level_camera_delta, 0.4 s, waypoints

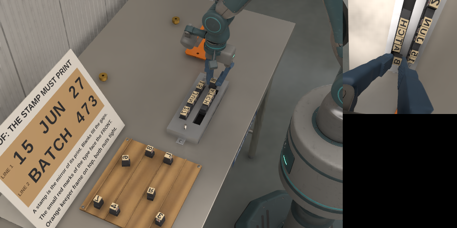R 132 1066 1073, -1 100 0, -91 -1 42, 17. Base. Camera 1129, 0 76 66, 100 0 0

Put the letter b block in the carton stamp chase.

R505506492501500501495 B500500500
